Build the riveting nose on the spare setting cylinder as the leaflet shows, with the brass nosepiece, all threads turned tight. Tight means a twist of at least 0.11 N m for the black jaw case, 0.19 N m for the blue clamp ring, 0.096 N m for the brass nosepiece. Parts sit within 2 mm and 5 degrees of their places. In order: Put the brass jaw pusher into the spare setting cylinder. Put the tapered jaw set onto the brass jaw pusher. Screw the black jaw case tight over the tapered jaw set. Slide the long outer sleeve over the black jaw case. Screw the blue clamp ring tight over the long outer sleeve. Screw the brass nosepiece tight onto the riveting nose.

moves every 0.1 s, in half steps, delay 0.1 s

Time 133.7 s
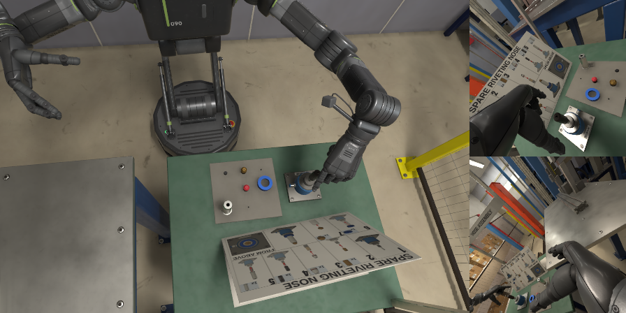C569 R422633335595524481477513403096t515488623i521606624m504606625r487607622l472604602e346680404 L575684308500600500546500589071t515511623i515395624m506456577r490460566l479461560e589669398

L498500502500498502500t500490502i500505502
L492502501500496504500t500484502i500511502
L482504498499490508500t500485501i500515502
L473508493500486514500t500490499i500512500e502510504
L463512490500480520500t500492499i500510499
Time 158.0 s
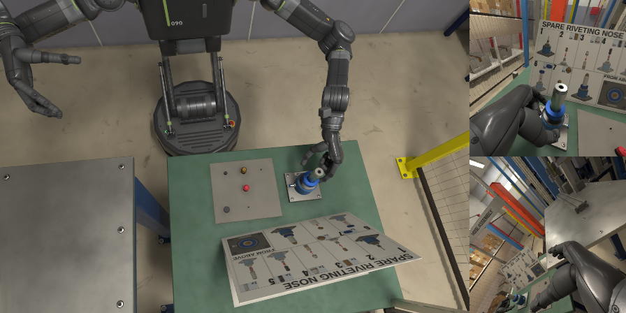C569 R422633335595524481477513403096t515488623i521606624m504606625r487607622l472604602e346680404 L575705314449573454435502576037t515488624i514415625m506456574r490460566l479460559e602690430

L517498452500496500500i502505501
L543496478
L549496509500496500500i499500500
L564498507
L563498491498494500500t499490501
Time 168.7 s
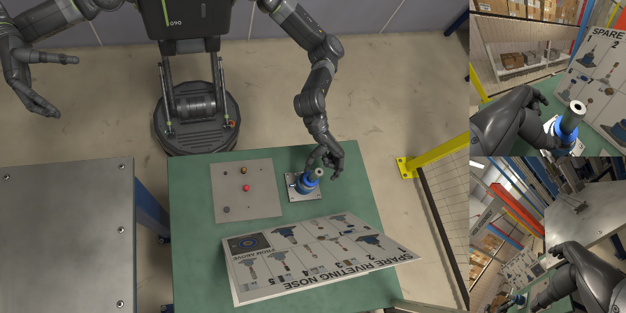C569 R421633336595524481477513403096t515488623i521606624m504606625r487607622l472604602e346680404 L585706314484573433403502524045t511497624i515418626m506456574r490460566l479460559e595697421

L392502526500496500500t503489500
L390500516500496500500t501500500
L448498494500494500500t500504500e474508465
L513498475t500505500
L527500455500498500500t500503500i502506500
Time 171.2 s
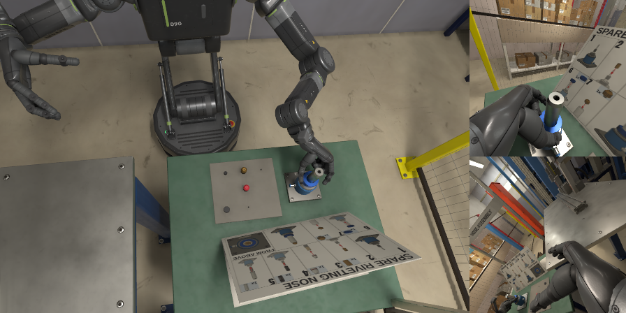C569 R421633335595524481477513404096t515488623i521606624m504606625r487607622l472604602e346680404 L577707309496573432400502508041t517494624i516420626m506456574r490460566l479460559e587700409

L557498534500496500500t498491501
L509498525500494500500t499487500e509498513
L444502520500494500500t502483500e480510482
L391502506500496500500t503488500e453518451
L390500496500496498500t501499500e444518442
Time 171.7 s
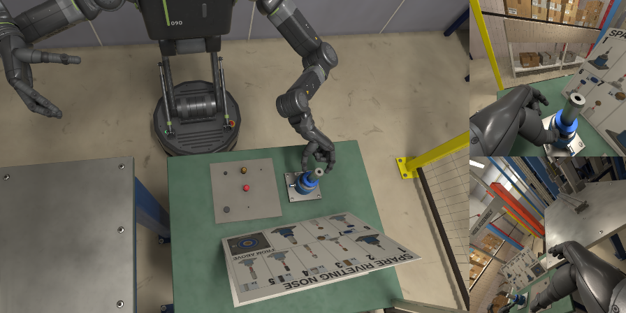C569 R422633335595524481477513403096t515488623i521606624m504606625r487607622l472604602e346680404 L576706317498573431400501504033t514485624i515418626m506456574r490460566l479460559e590700415

L451496487500494500500t501504500
L521496478500496500500t500505500
L552498467i503507500
L551500461i503505500
L529500471t500501500i502504500
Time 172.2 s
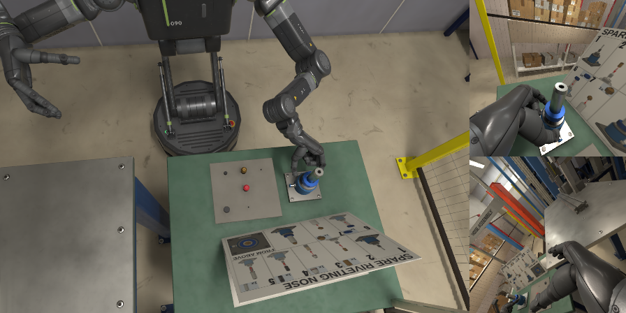C569 R422633335595524481477513403096t515488623i521606624m504606625r487607622l472604602e346680404 L572706312501573432400502501037t515488624i515417625m506456574r490460566l479460559e584702408

Li500501500
Li500499500
hold
hold
Li499499500
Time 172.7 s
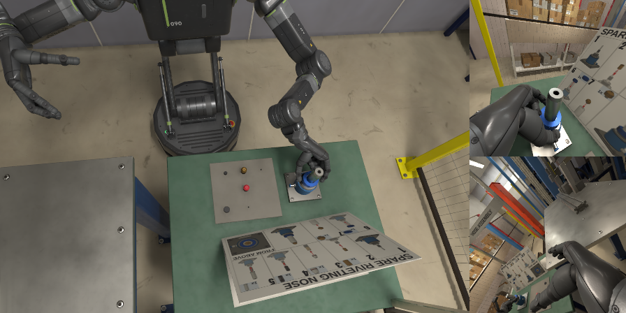C569 R421633335595524481477513403096t515488623i521606624m504606625r487607622l472604602e346680404 L574706310500573432400502501037t515489624i516418625m506456574r490460566l479460559e584701407

hold
L504500502
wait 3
Lt500497500i500503500
Lt500495500i500505500
Li500505500
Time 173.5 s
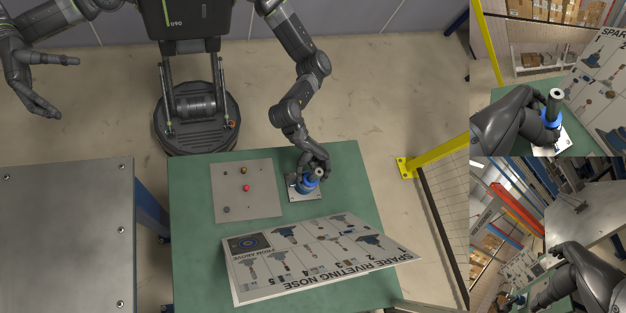C569 R421633335595524481477513403096t515488623i521606624m504606625r487607622l472604602e346680404 L575707310501573432400502501035t515487624i515419625m506456574r490460566l479460559e584701407

Lt500501500i500505500
Lt500501500i500505500
Li500505500
Li500505500
Li500505500
Lt500495499
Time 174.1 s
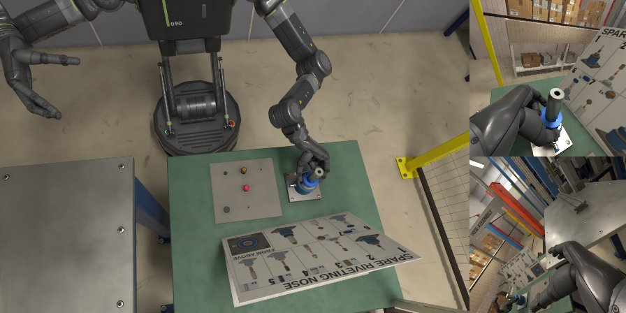C569 R422633335595524481477513403096t515488623i521606624m504606625r487607622l472604602e346680404 L575707310501573432400502501031t515487624i515427626m506456574r490460566l479460559e584701407

Lt501486498i502512497m500500498r500500498l500500498
Lt501478496i503520494m500500497r500500497
Lt501477496i503522493m500500497r500500497l500500497
L500496502500502500500t502476496i503523494m500500497r500500497
L502496502500514500500m500500497r500500497l501499498
L504496502500528500500m500500497r500500497l501499498
L506496503500536500500m500500497r500500497l500499498e538488540
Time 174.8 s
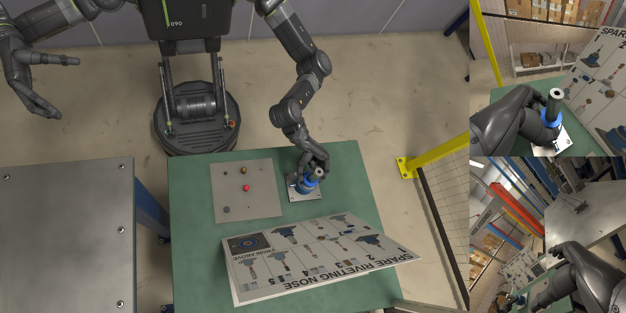C569 R422633335595524481477513403096t515488623i521606624m504606625r487607622l472604602e346680404 L575707310499573432400502504027t515484624i516428625m506456569r490460561l479460556e585701408

L506496501500538502500
L506496501498540502500i502524493m500500497r500499497l500500498
L504496500498540500500
L504496500500538500500m500500497l500499498
L504496502500536500500
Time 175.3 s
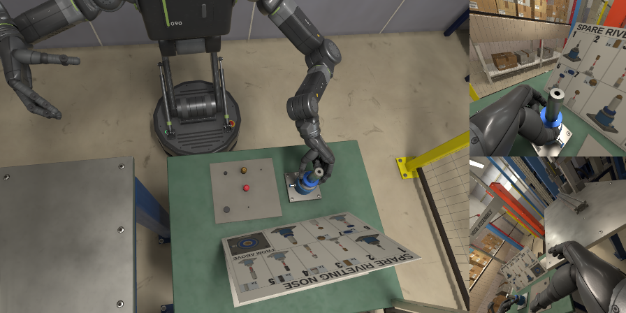C569 R422633335595524481477513403096t515488623i521606624m504606625r487607622l472604602e346680404 L575707309477573436407502535027t516484624i514428625m506456565r490459557l479459553e593698418

L504496502500524502500t501477495i504523493m500499499r499499499l500499499
hold
hold
Lr500498499
hold
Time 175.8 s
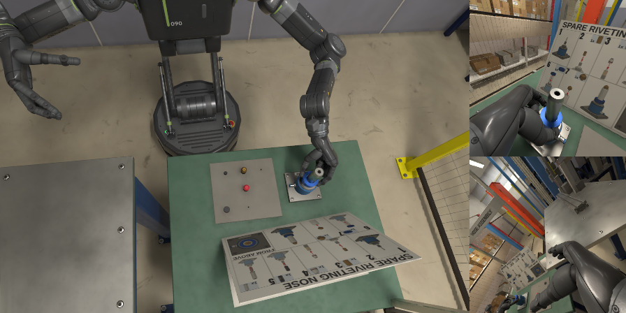C569 R422633335595524481477513403096t515488623i521606624m504606625r487607622l472604602e346680404 L575707309466573441414501551028t515484624i515428625m506455563r490458556l478458551e596696421

Lt500488499i501512498r500499500
L500494504t500499500i500500501r500501500
Lt500501500i500499500
L500492504t500501500i500499500r500501500
Lt500502500i500499499
Lt500503500i500498500
Lt500506500i500492500m500501504r500501502l501502502
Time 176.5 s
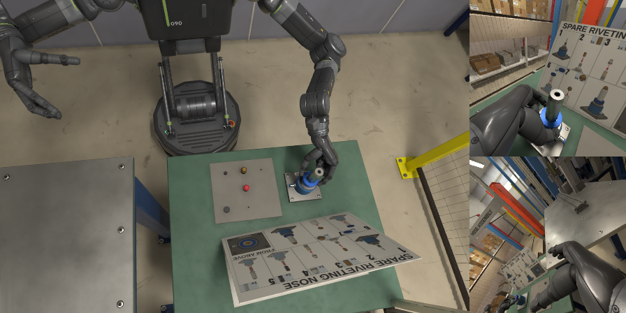C569 R422633335595524481477513403096t515488623i521606624m504606625r487607622l472604602e346680404 L575706310466573441414501550031t515486625i514425626m506455563r490458556l478458551e596696421

Lt500503500i501492500m500501507r500501506l500501502
Lt500501500i501495500m500502507l500502506
L504500498t500498500m500500506
L511500487500496500500m500500504r500500502l500501502
L518502480500492500500m500499503r500500502l500500502
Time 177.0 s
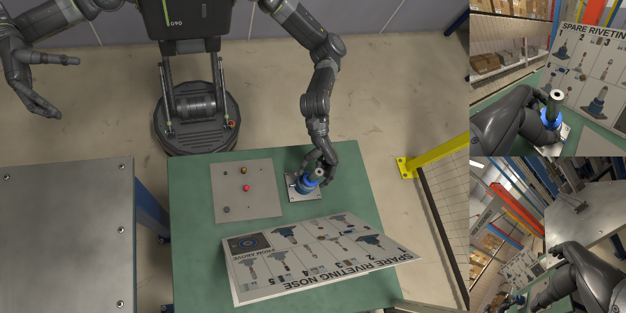C569 R422633335595524481477513403096t515488623i521606624m504606625r487607622l472604602e346680404 L575706310466573441414501550038t515490625i515417626m506457571r490459562l478460556e596696421

L524502501498488498500r500500502e504496502
L533502526498486498500t501495500r500500502l501500502
L555500528500486498500t500491500r500500502
L563500517500488500500t499488500l501500501
L518500524500488500500t499484500r500500501
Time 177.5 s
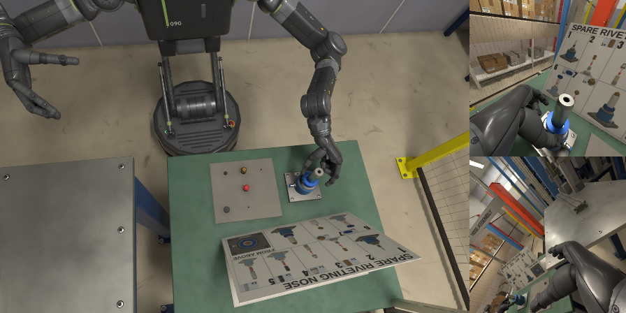C569 R421633335595524481477513403096t515488623i521606624m504606625r487607622l472604602e346680404 L581706311472573438410502543048t516499624i515417626m506456574r490459565l479461559e597695423

L451502539500488500500t503482500
L397502543500488500500t503489500
L392498532500488498500t501500500e469526466
L445498504500488500500t500505501
L507498473500490500500t500506500
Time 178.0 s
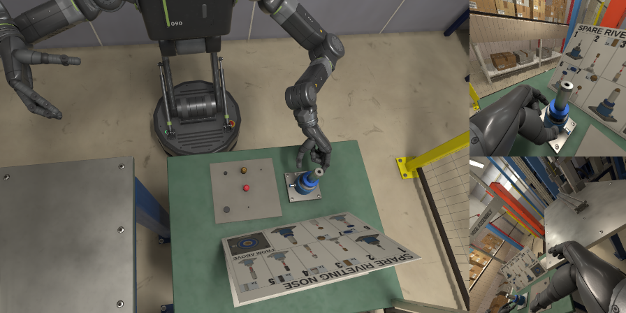C569 R422633335595524481477513403096t515488623i521606624m504606625r487607622l472604602e346680404 L571706318478573435406502534031t515482624i515416626m506456574r490459566l479461559e595699422

L520500450500490500500t500504500i501506500
L508500445500492500500i502504500
L517500454500492500500
L541498474500490500500i502505500
L545496511500488500500i500502500
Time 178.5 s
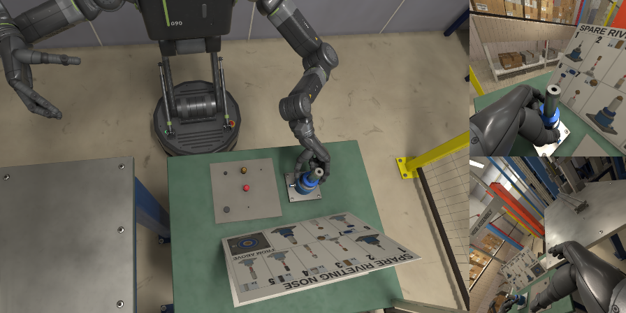C569 R422633335595524481477513404096t515488623i521606624m504606625r487607622l472604602e346680404 L573707309484573434403502525036t515488624i515418625m506456574r490459566l479461559e590699413

L536498540500490500500i500499500e523494529
L550498542498488500500i499498500e528490537
L559498531498488500500t498491500
L511498527500488500500t498486500
L447500528500488498500t502482500
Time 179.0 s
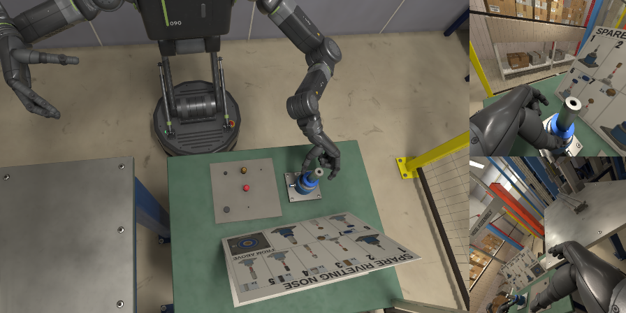C569 R421633335595524481477513403096t515488623i521606624m504606625r487607622l472604602e346680404 L582706314489573432401502517049t513501624i515418625m506456574r490459566l479461559e594698419

L390502516500490500500t503487500
L385500503500488500500t501499500e443522435
L445496488500488500500t501504500
L513496475500490500500t500506500
L533498459500492500500i502508500
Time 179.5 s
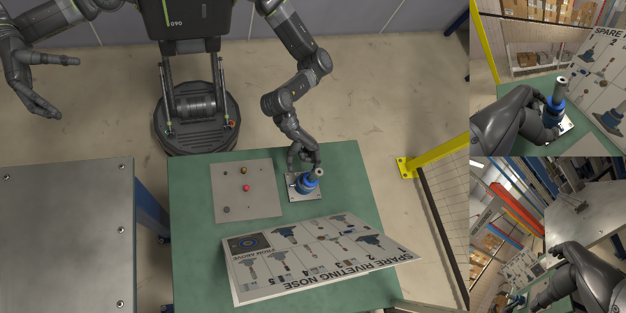C569 R421633335595524481477513403096t515488623i521606624m504606625r487607622l472604602e346680404 L567706317497573432400502506037t515485624i513411625m506456574r490459566l479461559e585702410

L521500452500492500500i503506500
L516500468i502506500
L521500492500498500500
L519498506
Li500501500
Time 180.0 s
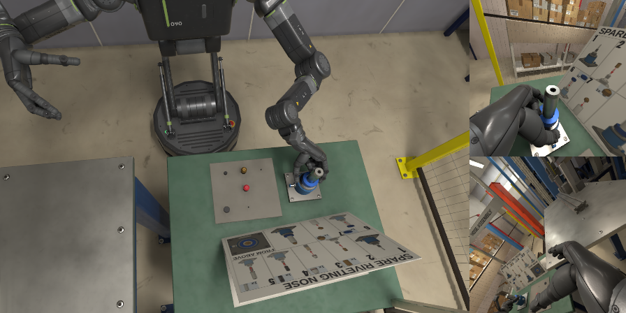C569 R421633335595524481477513404096t515488623i521606624m504606625r487607622l472604602e346680404 L573707309501573432400502501036t515489624i516419625m506456574r490459566l479461559e583700406

L506498505i499498500
hold
hold
L500498502t500495500i500505500
hold
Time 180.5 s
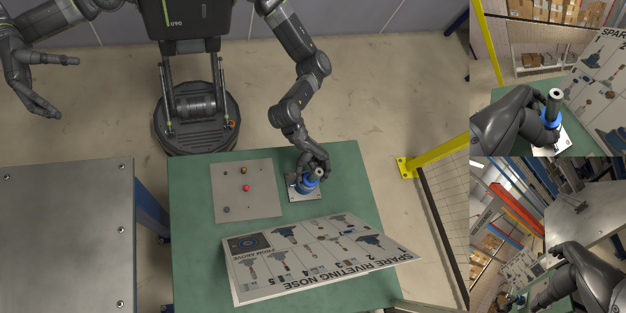C569 R421633335595524481477513403096t515488623i521606624m504606625r487607622l472604602e346680404 L574706310501573432400502501037t515489624i515419625m506456574r490459566l479461559e584700407

Lt500495500i500505500
Lt500501500i500504500
Lt500501500i500504500
Li500504500
Lt501492499i501507499m500500499
Lt501482498i502515497m500500497r500500497l500500497
Lt502476496i503521495
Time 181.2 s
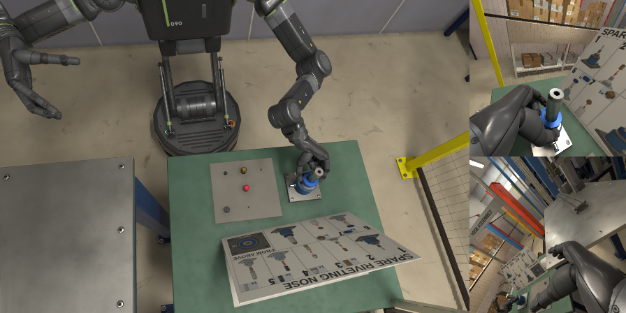C569 R422633335595524481477513403096t515488623i521606624m504606625r487607622l472604602e346680404 L575706310501573432400502501030t515486624i515426625m506456574r490459566l479461559e584700407

Lm500500497r500500497
L504498502500508500500t501476495i502523494m500500497r500500497l501499498
L506498503500522500500m500500497l501499498
L508498503500532500500m500500497r500500497l501499498e536490538
L508498503500538500500m500500497r500500497l500500498e540486543
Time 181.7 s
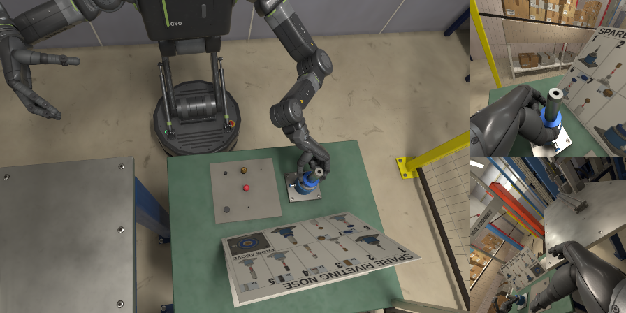C569 R421633335595524481477513403096t515488623i521606624m504606625r487607622l472604602e346680404 L574707309497573432400502507027t516484624i515427625m506456569r490459561l479460555e585700409

L508498503500540502500e538486542
L506498501500540502500m500500497r500499497l500500498e536486540
L506498501500540500500
L504498498498540500500
L504498500498532502500t498475495m500499498r499499499l500499499
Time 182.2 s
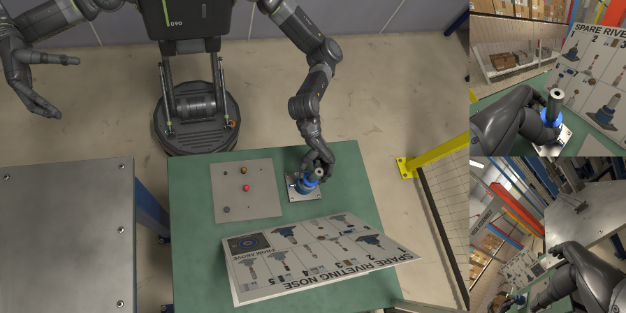C569 R422633335595524481477513403096t515488623i521606624m504606625r487607622l472604602e346680404 L575707310476574437407502538027t517484624i514428625m506456564r491459557l479460552e594697418

hold
L502498502500506500500t496475495r499499499
hold
hold
L500496502t497487498i502511498
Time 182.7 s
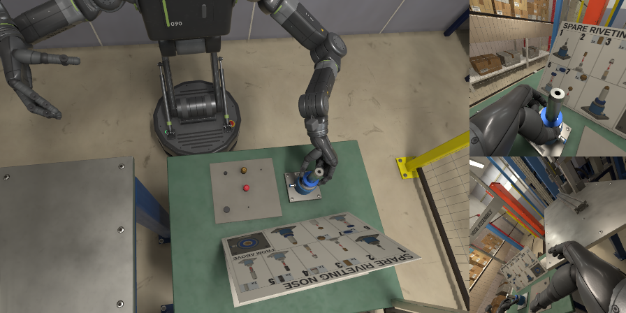C569 R422633335595524481477513403096t515488623i521606624m504606625r487607622l472604602e346680404 L575707310468573440413502550028t518484625i514428625m506455562r490458556l478459551e597696421

Lt500500499i500501500
L500494502t500501500i500499500
Lt500501500i500499500
Lt500502500i500499500
Lt500502500i500498500
Lt499505500i500492500m500501504r500501504l500501502
L502498500t498502500i501492500m500501506l501502505
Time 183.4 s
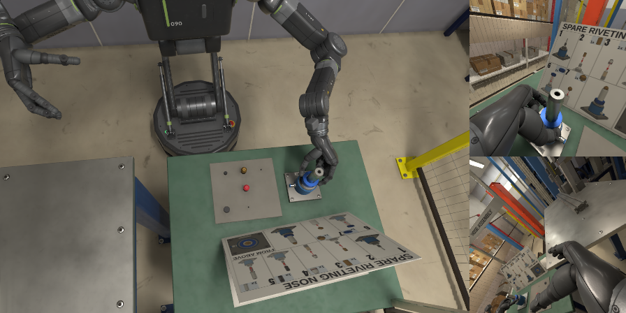C569 R422633335595524481477513403096t515488623i521606624m504606625r487607622l472604602e346680404 L575706310467573440414502550033t518487625i514425625m506455562r490458556l478459551e597695421

Li501495500m500500506r500501507l500501504
L502494504m500500506
L503490510t499499500m500500506l500500502
L510478519r500500502
L515468528r500500502
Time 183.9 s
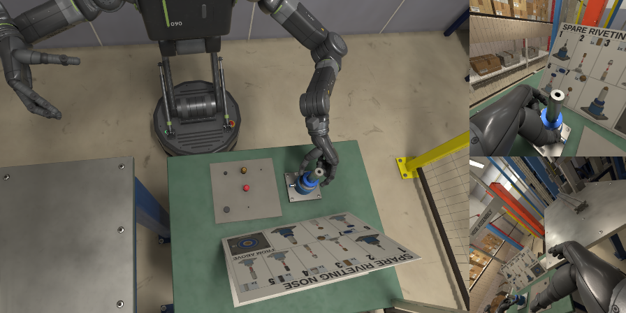C569 R422633335595524481477513403096t515488623i521606624m504606625r487607622l472604602e346680404 L575705310467573440414502550038t516489625i515418625m506456572r490459563l478460556e597695422

L519458532l500500502
L519460532r500500502
L515468526
L508478517l501500501
hold
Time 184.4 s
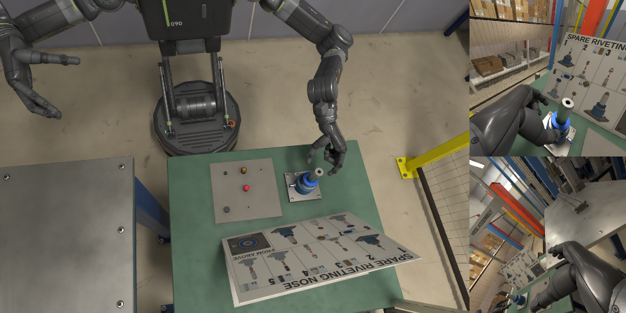C569 R422633335595524481477513403096t515488623i521606624m504606625r487607622l472604602e346680404 L579697317467573440414502550037t515489625i515418625m506456574r490459566l478460559e601691427

Ll501501501
L500498502
hold
L502498502
hold
Lt500502500i501496501m500501504
Lt500510501i503489502m499495523
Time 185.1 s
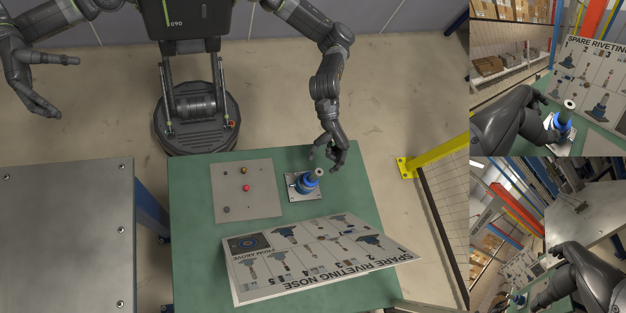C569 R422633335595524481477513403096t515488623i521606624m504606625r487607622l472604602e346680404 L580696318467573440414502550037t515489625i515418625m506456574r490459567l479461560e602690428

Lt500518500i505483500m499472544
Lt500520499i506485499m499448544
Lt500513498i506488498m500446526
Lt500507498m502467506
Lm501484499
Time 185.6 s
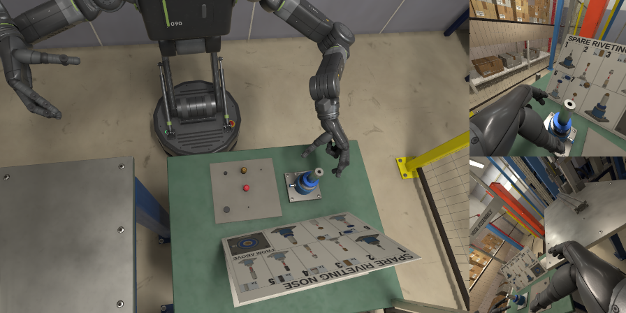C569 R422633335595524481477513403096t515488623i521606624m504606625r487607622l472604602e346680404 L580696318467573440414502550096t515511623i523396625m505403626r490459567l479461560e602690428

hold
Lm500496500
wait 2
L500496500t500498501i500501500m500501500
L500486500t500488501i500506500m500507500
L500470502t500483501i500511500m500513500
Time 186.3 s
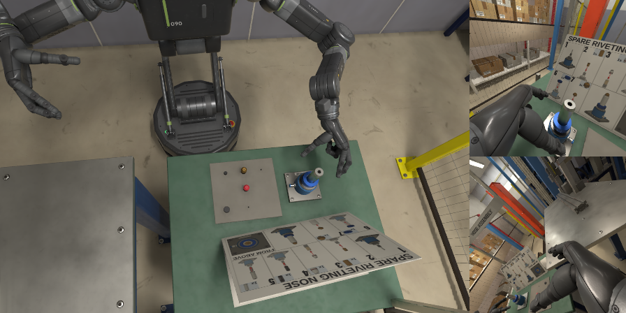C569 R422633335595524481477513403096t515488623i521606624m504606625r487607622l472604602e346680404 L580696318467573440414502550096t515512623i523397625m506394625r490459567l479461560e602690428

L500448502m500513500e504476486
L494426501500502498500t500489500i500510499m500513500
L484410500505506494500t500488500i500512500m500512500
L468404501509512491500t500487500i500513500m500512500
L450430501512520485500t500489500i500513500m500512500
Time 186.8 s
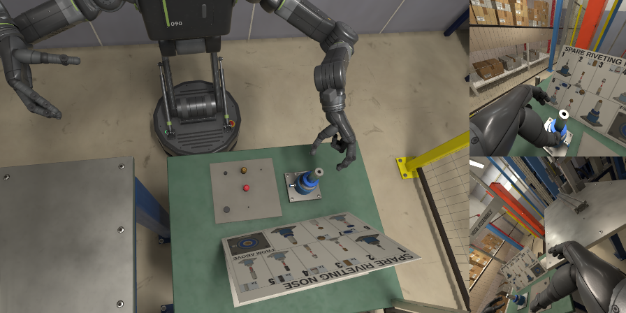C569 R422633335595524481477513403096t515488623i521606624m504606625r487607622l472604602e346680404 L578683318467574441414503551063t515491624i523414625m506413625r490459567l479461560e602685423

L436468501514526479500t500490500i500512500m500512500
L427506502517528476500t500502500i501500500m500501500
L425528502519528476500t500495499i500502499m500502499r500500499l500500499
L425548502519528478500t500501500i500502500m500502500
L425556502517528478500t500497500e479504472
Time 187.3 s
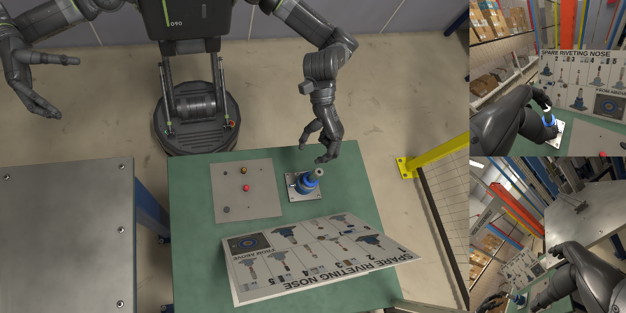C569 R422633335595524481477513403096t515488623i521606624m504606625r487607622l472604602e346680404 L563677319471586458427509568041t515481624i524425625m506424625r490459566l479461560e597680411

L425562502517528476500t500497501i500503501m500504501
L427562502517528476500t500497500i500501500m500501500
L425564502519528478500t501488498i500506499m500506499r500500498l500499499
L425564502519528478500t500498500i500502500m500501500r500501500l500500501
L425564502517528478500t500492498i500505499m500504499r500500499l500500499
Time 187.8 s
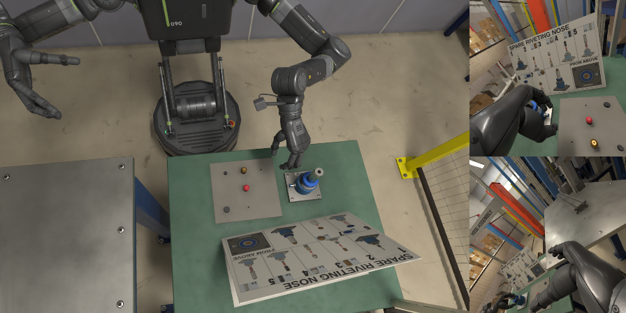C569 R421633335595524481477513403096t515488623i521606624m504606625r487607622l472604602e346680404 L545692319482596478448509585029t515474624i523431625m506430625r490459565l478461559e591682403

L427564504517528478500t499505501i500498501m501499501r500500501l501500501
L431562503514526479500
L439556503514522481500
L455548503510516485500i500499500
L474538503507510491500e483504488
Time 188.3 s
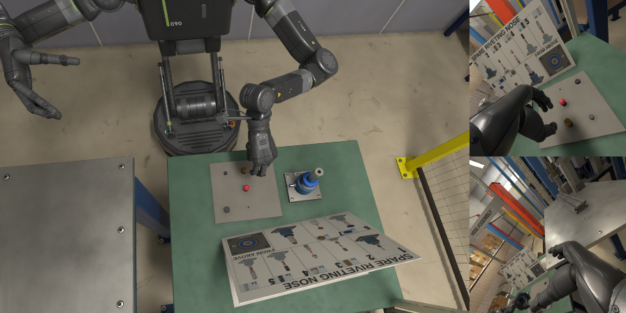C569 R421633335595524481477513403096t515488623i521606624m504606625r487607622l472604602e346680404 L528709320497600494469504595029t515475624i524431626m507431626r490460566l479461559e580686395

L490524503
L498510502
L502502502
hold
hold
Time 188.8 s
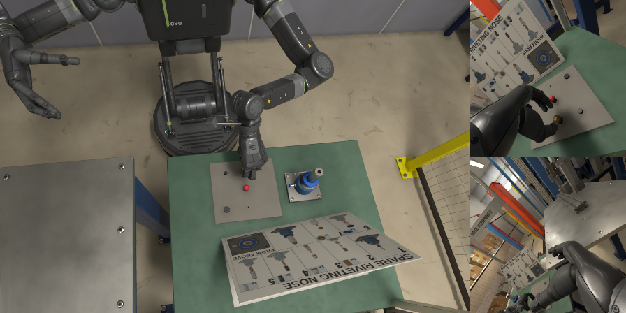C569 R422633335595524481477513403096t515488623i521606624m504606625r487607622l472604602e346680404 L524715320501600498474502597030t515476624i524431626m507431626r490460566l479461559e578687393

hold
hold
L502514502
L504528502498500500500
L504538502
L502532502
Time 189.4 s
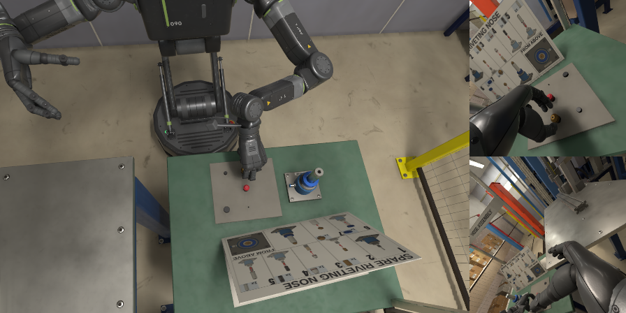C569 R421633335595524481477513403096t515488623i521606624m504606625r487607622l472604602e346680404 L525718320501600497474503596030t515476624i524431626m507431626r490460566l479461559e578688394

L502522502
L502510502
hold
hold
hold
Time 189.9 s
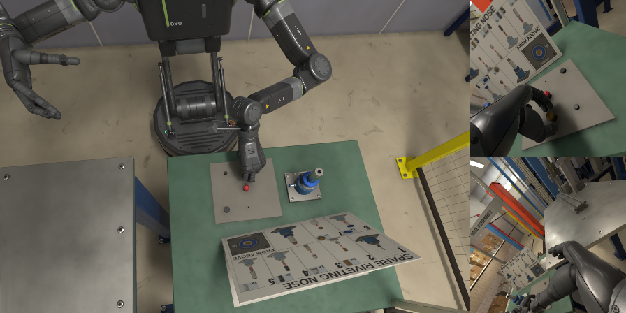C569 R421633335595524481477513403096t515488623i521606624m504606625r487607622l472604602e346680404 L525723320501600497474503596030t515476624i524431626m507431626r490460566l479461559e578691395

hold
hold
hold
L500496502
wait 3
Lt500497500i500504500m500504500
Lt500494500i500506500m500506500
Li500506500m500506500
Lt500495500i500506500m500506500
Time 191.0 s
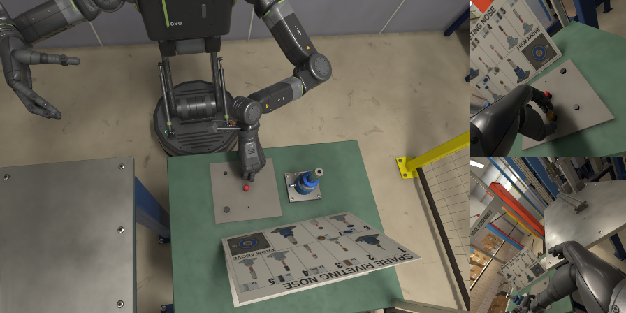C569 R421633335595524481477513403096t515488623i521606624m504606625r487607622l472604602e346680404 L525722320501600497474503596022t515472624i524435626m507435626r490460566l479461559e578691395

Lt500496500i500506500m500506500
Lt500496500i500506500m500506500
Lt501500500m500501500
Lt501495498i500503498m499503498
Lt501490497i499504498m499504497r500500497l500500498
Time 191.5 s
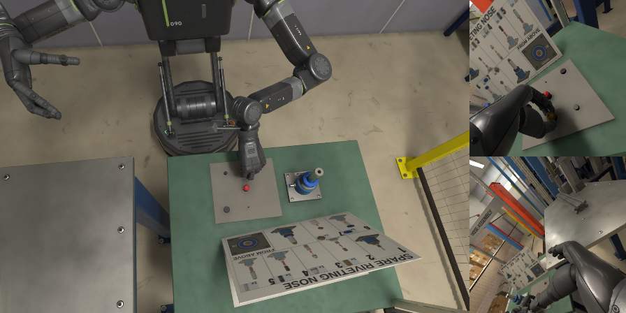C569 R421633335595524481477513403096t515488623i521606624m504606625r487607622l472604602e346680404 L525722320501600497474503596014t515470625i524442626m507441626r490460566l479461559e578691395

Lt501489497
L502496502t501492498i499503499m500502499r500500497l501500497
L502486502r500500497
L504470502m500503499l501500498
L510446499t500493498i499504499r500500497l500500498
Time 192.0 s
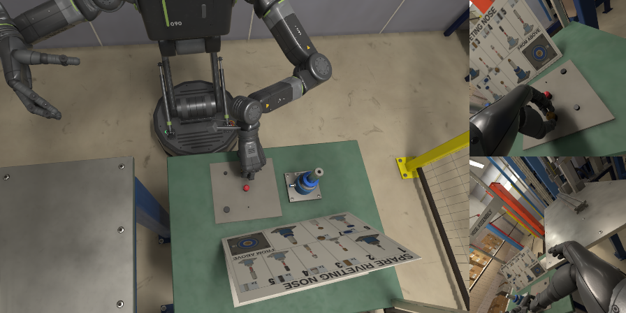C569 R421633335595524481477513403096t515488623i521606624m504606625r487607622l472604602e346680404 L525721320501600497474503596012t515468624i524441626m506441625r490460562l479461556e578691395

L525428497
L549420489r500499498l500499498
L576422486e535454512
L593424482e540452518
L597426480t501493498r500499498l500499499
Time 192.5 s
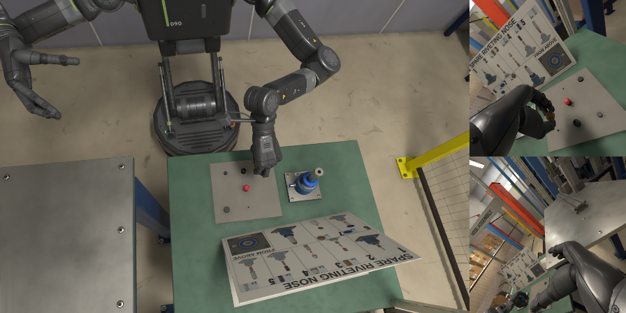C569 R421633335595524481477513403096t515488623i521606624m504606625r487607622l472604602e346680404 L535704318501600497474503596012t514468624i524441626m506441625r490459559l479460553e582683395

L597428480i499505498
L595430480l500499498
L595428480t501492498r499499499
L595430480t501491498m500504499
L593434482t501490497m500504498r500499499
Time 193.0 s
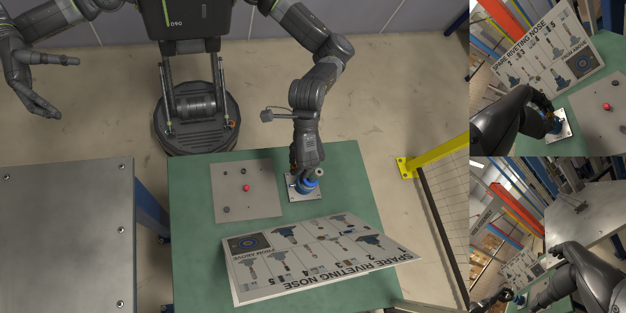C569 R421633335595524481477513403096t515488623i521606624m504606625r487607622l472604602e346680404 L559687312501600497474503596012t514468624i524441625m506441625r490458557l478458551e589673399

L582446483r500499499
L560478488
L535508494i499505498
L516520500
L506512503
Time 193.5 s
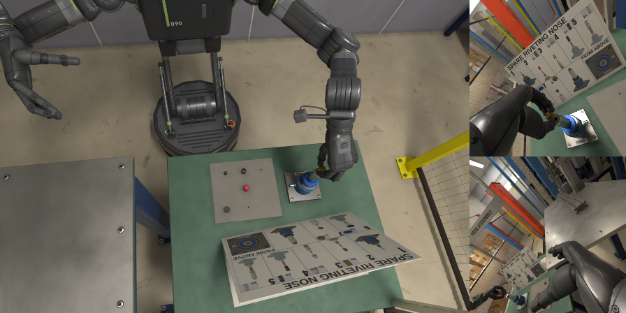C569 R422633335595524481477513403096t515488623i521606624m504606625r487607622l472604602e346680404 L574681309501600497474503596012t514467624i524441625m506441625r490457556l478458551e591668400

L500504502
hold
hold
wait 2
L500500504
L500502504
